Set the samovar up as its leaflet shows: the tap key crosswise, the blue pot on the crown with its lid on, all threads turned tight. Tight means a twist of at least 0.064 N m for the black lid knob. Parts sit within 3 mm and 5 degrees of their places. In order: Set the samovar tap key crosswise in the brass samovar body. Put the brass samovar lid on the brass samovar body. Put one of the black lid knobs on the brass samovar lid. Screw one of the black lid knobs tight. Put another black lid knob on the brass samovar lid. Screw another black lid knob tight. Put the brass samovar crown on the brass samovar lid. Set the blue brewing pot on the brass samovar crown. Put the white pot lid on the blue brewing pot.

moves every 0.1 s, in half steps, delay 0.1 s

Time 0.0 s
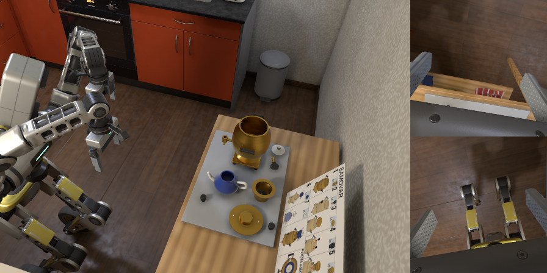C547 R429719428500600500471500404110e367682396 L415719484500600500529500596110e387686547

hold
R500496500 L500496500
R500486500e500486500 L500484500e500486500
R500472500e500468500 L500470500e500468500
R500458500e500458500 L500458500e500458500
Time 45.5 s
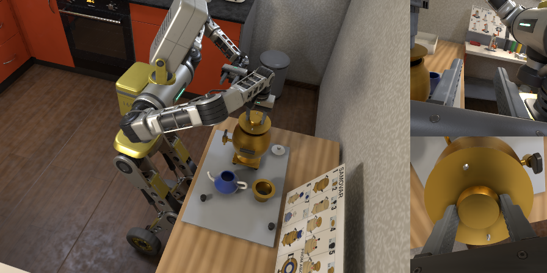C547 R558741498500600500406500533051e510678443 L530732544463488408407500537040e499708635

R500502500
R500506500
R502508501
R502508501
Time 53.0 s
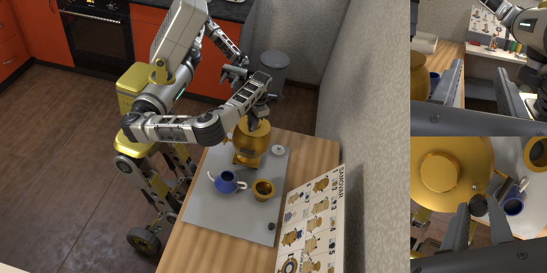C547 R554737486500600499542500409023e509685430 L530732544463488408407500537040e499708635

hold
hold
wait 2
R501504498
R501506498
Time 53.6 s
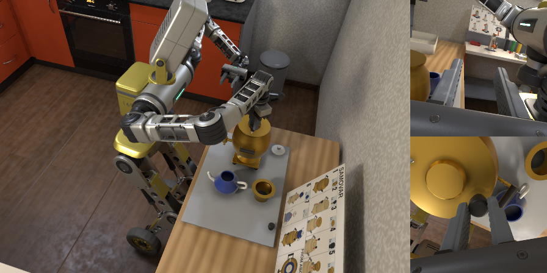C547 R554738486500600499544499410023e509686430 L530732544463488408407500537040e499708635

R500508500502500501500
R498510499
R498510499
R500510500
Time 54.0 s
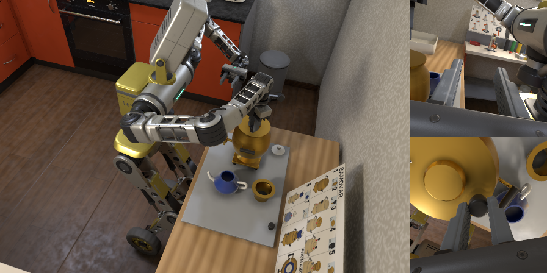C547 R554740486500600500544500410023e510687430 L530732544463488408407500537040e499708635

R500510500
R500510500
R500508500
hold
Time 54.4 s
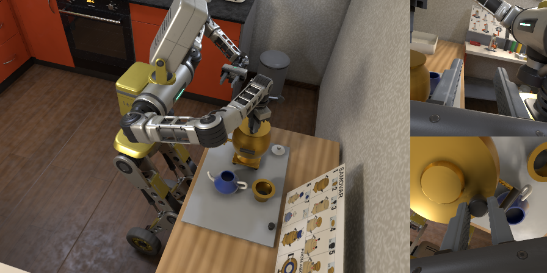C547 R554742486500600500544500410023e510688429 L530732544463488408407500537040e499708635

hold
R500504500500536500500
R500504500500572500500e495484504
R500504500500594500500
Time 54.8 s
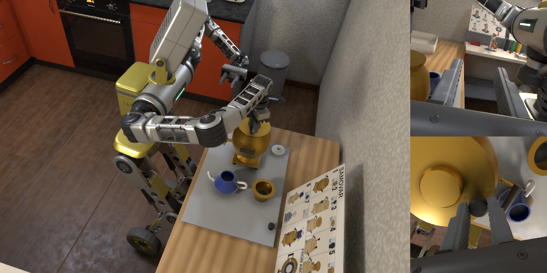C547 R554742486500600500519500402022e509686430 L530732544463488408407500537040e499708635

R500504500500606500500
R500504500500610500500e492478509
R500504500500612500500
R500504500500612500500
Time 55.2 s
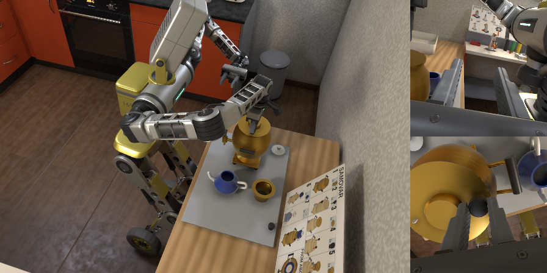C547 R554742486500600500442500419022e508681431 L530733544463488408407500537040e499708635

R498504499500612500500e491474511
R498504499500612500500
R500504500500612500500
R500504500500612500500e489474517
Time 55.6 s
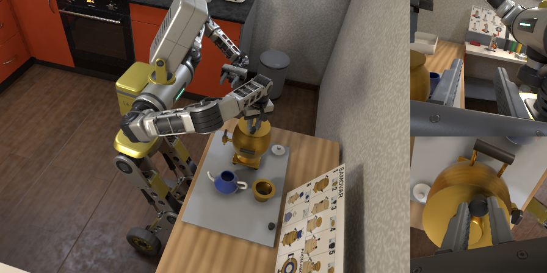C547 R554742486500600500401500489022e506676434 L530732544463488408407500537040e499708635

R500504500500612500500
R500504500500612500500
R500504500500612500500e487472525
R500504500500612500500
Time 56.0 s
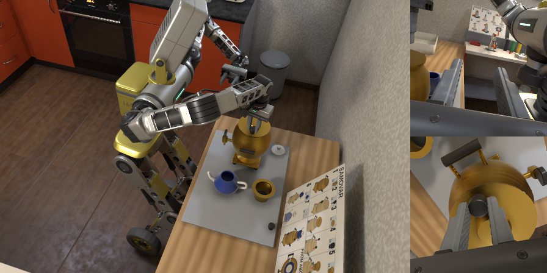C547 R554742486500600500425500566022e503670438 L530733544463488408407500537040e499708635

R500504500500612500500
R500504500499612502500
R500504500499614502500e487472537
R500504500500614500500
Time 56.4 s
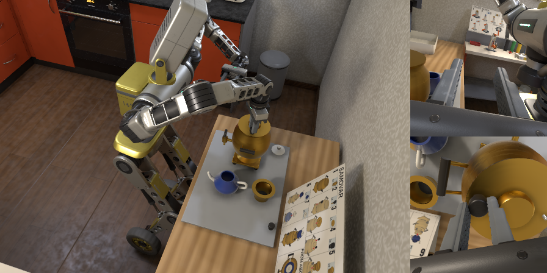C547 R554742486500600500500500600022e500665444 L530732544463488408407500537040e499708635

R500504500500612500500
R500504500500612500500e492488524
R500504500500612500500e499496509
R500504500500612500500e503502499
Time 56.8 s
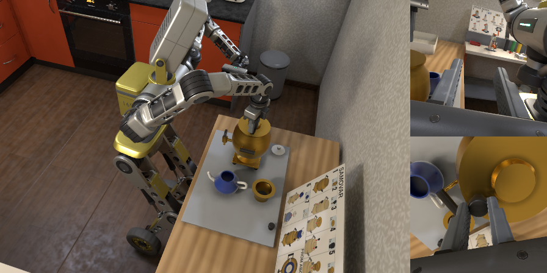C547 R554742486500600500575500566022e498661449 L530732544463488408407500537040e499708635

R500504500500612500500e503502499
R500504500500612500500e503504499
R500504500500612500500e499498506
R500506500500610500500
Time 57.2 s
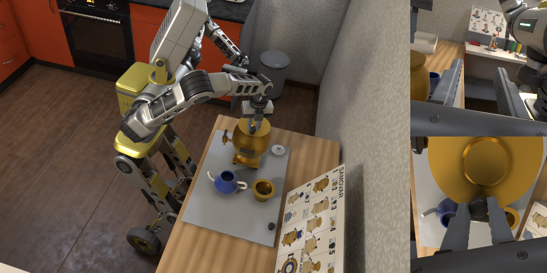C547 R554742486500600500599500489022e498661449 L530733544463488408407500537040e499708635

R500506500500606500500
R500506500500584500500
R500506500500554500510
R500506500500528500509
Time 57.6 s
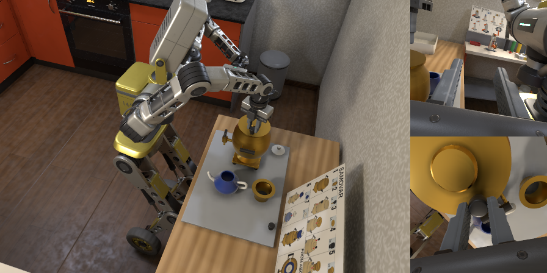C547 R554742486500600500574500433033e496659455 L530732544463488408407500537040e499708635

hold
hold
R500498500
hold
hold
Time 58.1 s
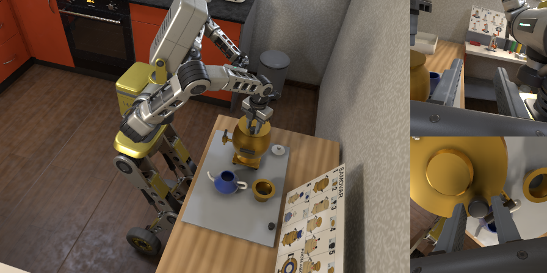C547 R554742486500600500572500430031e496658456 L530732544463488408407500537040e499708635

R500498500500462500500
R500498500500424500500
R500498500500402500500
R500498500500390500500
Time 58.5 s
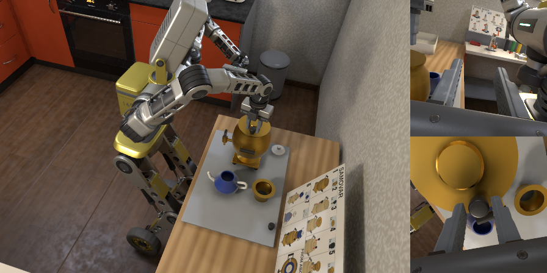C547 R554742486500600500596500471031e497661450 L530732544463488408407500537040e499708635

R500498500500384500500
R500500500500384500500
R500500500500384500500
R500500500500382500500
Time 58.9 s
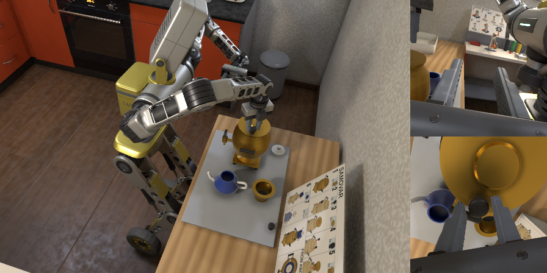C547 R554742486500600500584500555031e501666442 L530732544463488408407500537040e499708635

R500500500500382500500e513526475
R500502500500384500500
R500502500500384500500
R500500500500384500500
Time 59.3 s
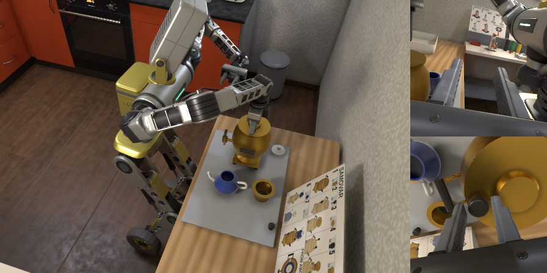C547 R554742486500600500510500599031e504673436 L530732544463488408407500537040e499708635

R500500500500384500500
R500500500500382500500e510522487
R500500500500382500500
R500500500500384500500 L500500500
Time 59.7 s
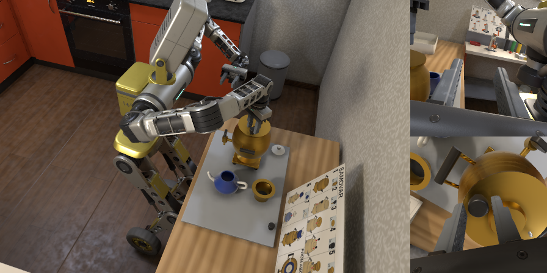C547 R554742486500600500429500571031e507678433 L530732544463488408407500537040e499708635

R500502500500384500500
R500500500500384500500
R500500500500382500500e507520493
R500500500500388500500
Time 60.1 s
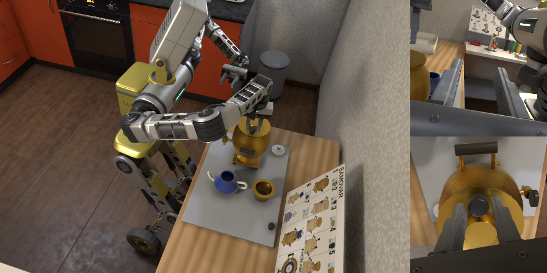C547 R554742486500600500400500490031e509684431 L530732544463488408407500537040e499708635

R500502500500414500500
R500500500500444500500
R500500500500472500500
R500500500500492500486
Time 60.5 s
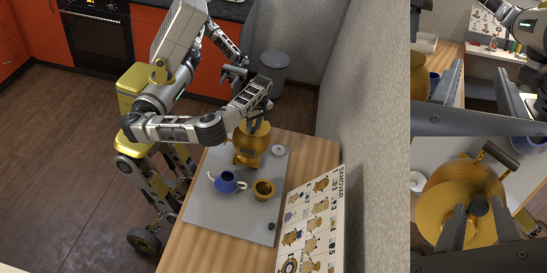C547 R554742486500600500416500447031e510687430 L530732544463488408407500537040e499708635

hold
hold
hold
R500500500500506500500
R500500500500536500500
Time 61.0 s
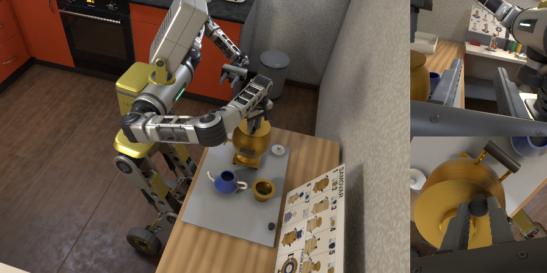C547 R554742486500600500415500447023e510687430 L530732544463488408407500537040e499708635

R500500500500572500500
R500500500500598500500e493478507
R500500500500610500500
R500500500500616500500
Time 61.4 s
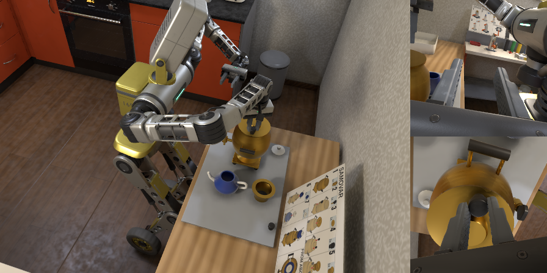C547 R554742486500600500400500502023e508683431 L530732544463488408407500537040e499708635

R500500500500616500500e490472513
R500500500500616500500
R500500500500618500500
R500500500500618500500
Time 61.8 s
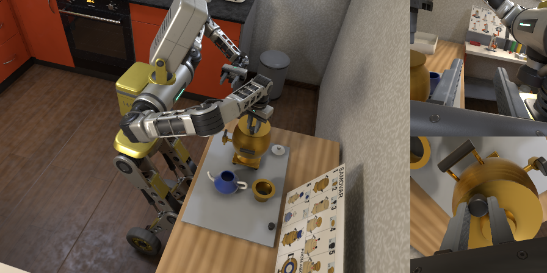C547 R554742486500600500438500578023e506677433 L530732544463488408407500537040e499708635

R500500500500616500500
R500500500500616500500e488470523
R500500500500618500500
R500500500500618500500
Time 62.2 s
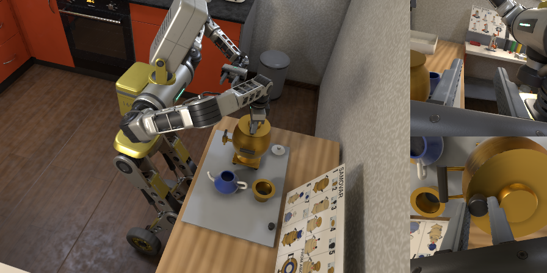C547 R554742486500600500521500598023e503671438 L530732544463488408407500537040e499708635

R500500500500616500500
R500500500500616500500
R500502500500616500500e485470535
R500502500500616500500
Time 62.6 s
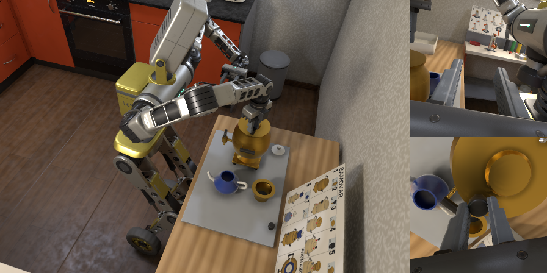C547 R554742486500600500589500546023e500665444 L530732544463488408407500537040e499708635

R500502500500618500500
R500502500499618502500
R500502500499612502500
R502502501500586500500
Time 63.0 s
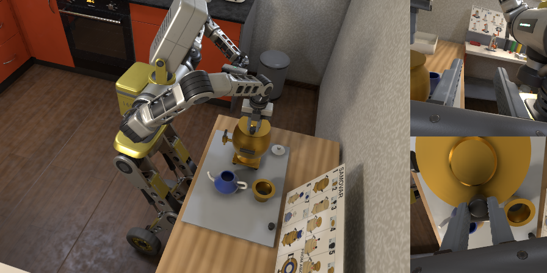C547 R554742486500600500592500460023e497660452 L530732544463488408407500537040e499708635

R502502501500556500510
R500500500500528500508
R500500500
hold
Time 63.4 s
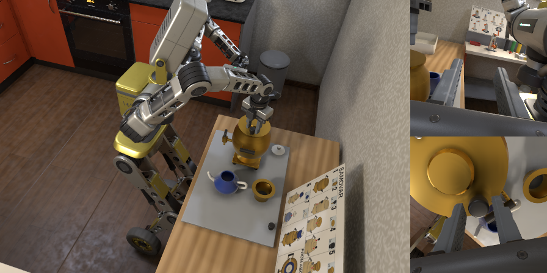C547 R554742486500600500571500430031e496659455 L530732544463488408407500537040e499708635

hold
hold
R500500500500462500500
R500500500500424500500
R500500500500402500500
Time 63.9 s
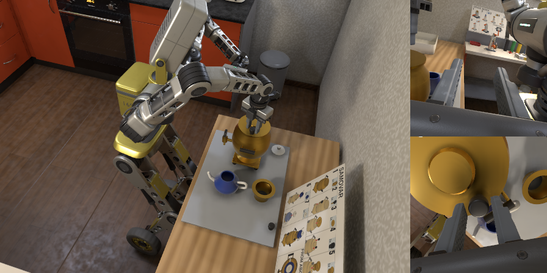C547 R554742486500600500584500445031e497660451 L530732544463488408407500537040e499708635

R500500500500390500500
R500500500500384500500
R501500498500382500500
R500500500500382500500
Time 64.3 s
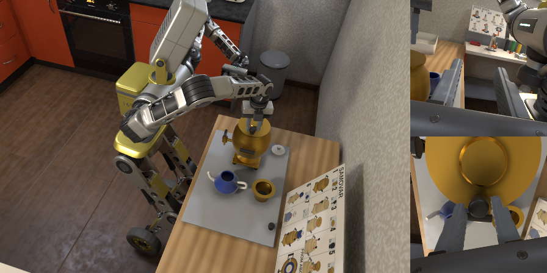C547 R554742486500600500597500525031e501666443 L530732544463488408407500537040e499708635

R500500500500384500500e513522475
R500500500500384500500
R500500500500384500500
R500502500500384500500
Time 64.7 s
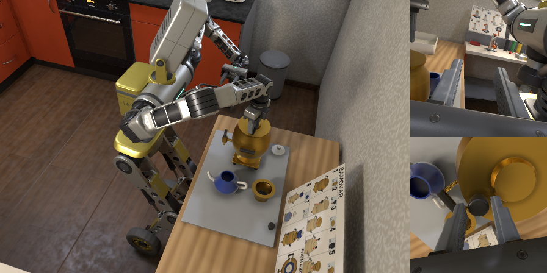C547 R554742486500600500542501591031e504671438 L530732544463488408407500537040e499708635

R500500500500382500500
R500500500500382500500
R500500500500384500500e508524486
R500500500500384500500
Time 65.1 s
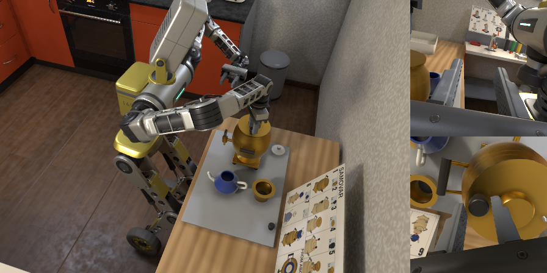C547 R554742486500600499456501590031e506677433 L530732544463488408407500537040e499708635

R500500500502384501500
R500502500502384501500
R500500500500382500500e509520494
R499500502500382500500
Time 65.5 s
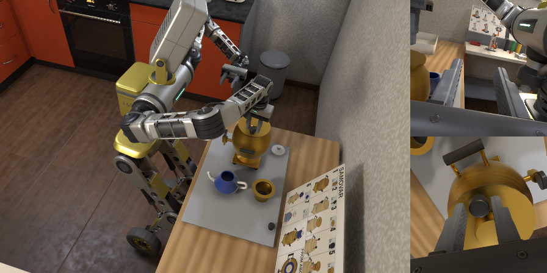C547 R554742486500600500403500524031e508683431 L530732544463488408407500537040e499708635

R500500500500388500500
R500502500500414500500
R500500500500444500500
R500500500500472500500
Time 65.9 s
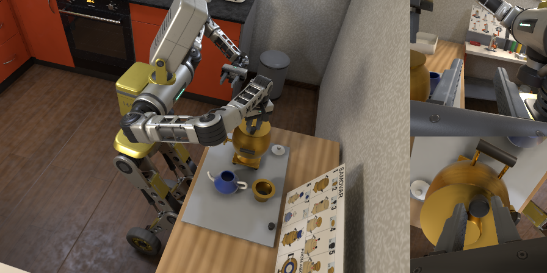C547 R554742486500600500412500453031e510687429 L530732544463488408407500537040e499708635

R500500500500492500487
R500500500
hold
hold
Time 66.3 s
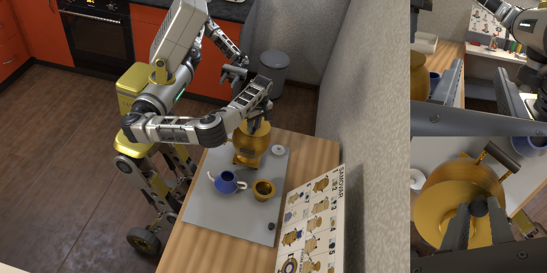C547 R554742486500600500416500446023e510687429 L530732544463488408407500537040e499708635

R500500500500506500494
R500500500500536500500
R500500500500572500500e495478508
R500500500500598500500
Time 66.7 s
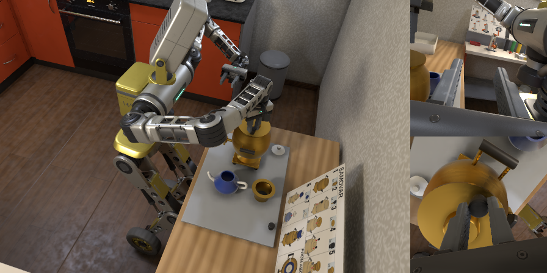C547 R554742486500600500404500471023e509685430 L530732544463488408407500537040e499708635

R500500500500610500500
R500500500500616500500
R500500500500616500500
R500500500500616500500
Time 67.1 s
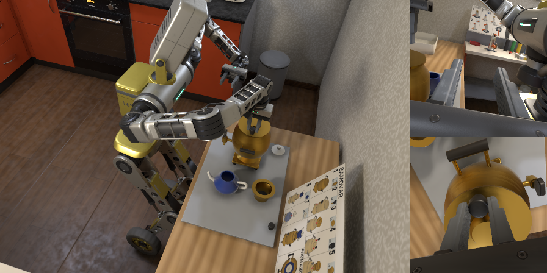C547 R554742486500600500415500553023e507681432 L530732544463488408407500537040e499708635

R500500500500618500500e489470517
R500500500499618502500
R500500500499616502500
R500500500500616500500
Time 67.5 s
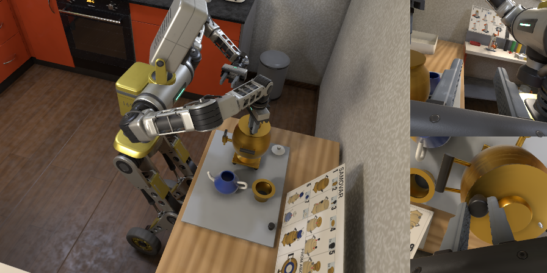C547 R554742486499600500488500599023e505675435 L530732544463488408407500537040e499708635

R500500500498618499500
R500500500498618499500e486468527
R500500500500616500500
R500500500500616500500
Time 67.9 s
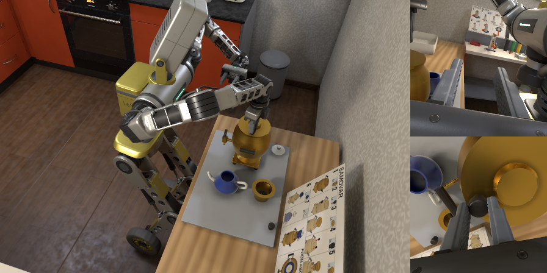C547 R554742486500600500569500572023e502669440 L530732544463488408407500537040e499708635

R500500500500618500500
R500500500498618499500e484470537
R500500500498616499500
R500500500500616500500
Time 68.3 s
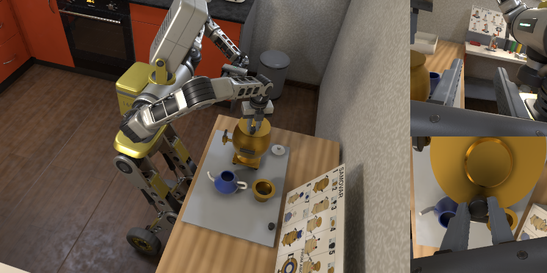C547 R554742486500600499600500492023e499663447 L530732544463488408407500537040e499708635

R500500500500612500500
R500500500500586500500
R500500500500556500510
R500500500500528500508
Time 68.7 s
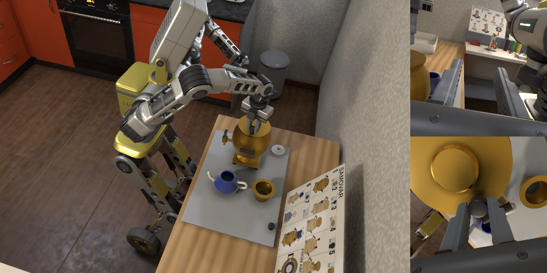C547 R554742486500600500574500433033e497659453 L530732544463488408407500537040e499708635

hold
hold
hold
hold
R500500500500462500500
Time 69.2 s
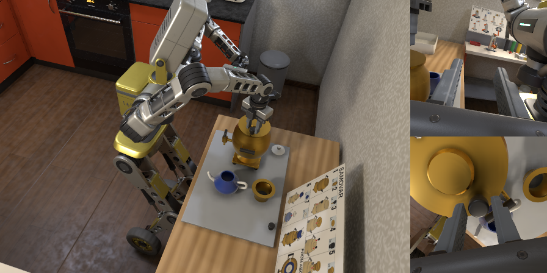C547 R554742486500600500572500430031e496659454 L530732544463488408407500537040e499708635

R500500500500424500500
R501502498500402500500
R501502498500390500500
R500500500500384500500
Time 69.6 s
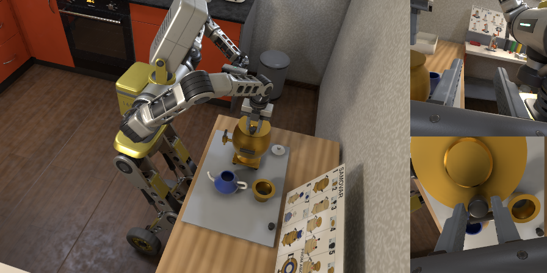C547 R554742486500600500600500492031e499663446 L530732544463488408407500537040e499708635

R500500500500384500500e512522470
R500500500500384500500
R499500502500382500500
R500500500500382500500
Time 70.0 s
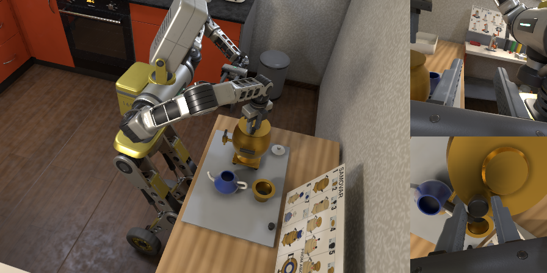C547 R554742486500600500569500572031e502669440 L530732544463488408407500537040e499708635

R500500500500384500500
R500500500500384500500
R500500500500384500500e509524482
R500500500500384500500
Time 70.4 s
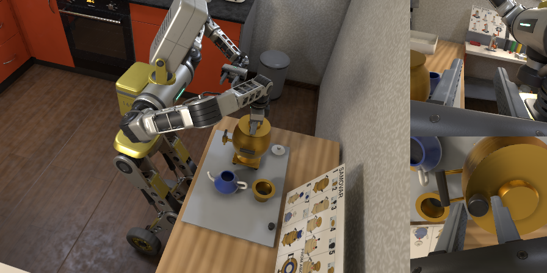C547 R554742486500600500488500599031e505675435 L530732544463488408407500537040e499708635

R500500500500382500500
R498500499500382500500
R498500499500384500500e507522488
R500500500500384500500
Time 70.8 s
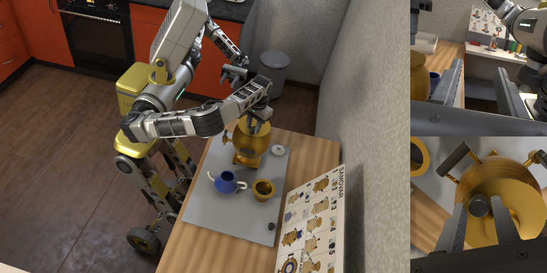C547 R554742486500600500416500554031e507681432 L530732544463488408407500537040e499708635

R500500500500384500500
R500502500500384500500
R500502500500388500500e508518495
R500500500499412502500
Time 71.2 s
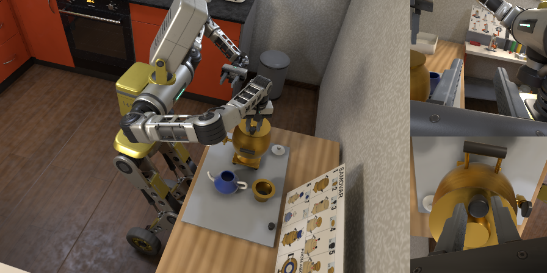C547 R554742486500600500404500471031e509686430 L530732544463488408407500537040e499708635

R500500500500444500500
R500500500500472500500
R500500500500492500487
hold
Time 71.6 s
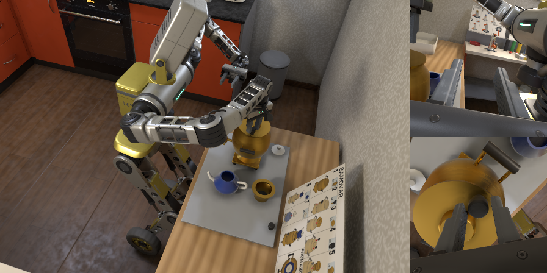C547 R554742486500600500416500446024e510687429 L530732544463488408407500537040e499708635

R500500500500500500500
hold
R500500500500506500494
R500500500500538500500
R500500500500572500500
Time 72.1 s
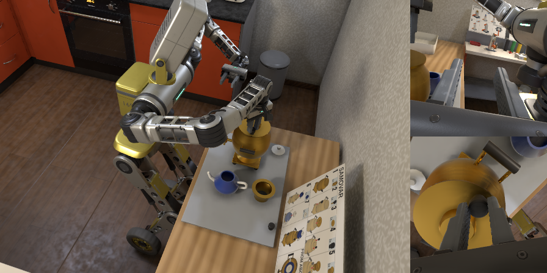C547 R554742486500600500413500451023e509687429 L530732544463488408407500537040e499708635

R500500500500596500500
R500500500500610500500
R500500500500616500500e491472511
R502500501500618500500
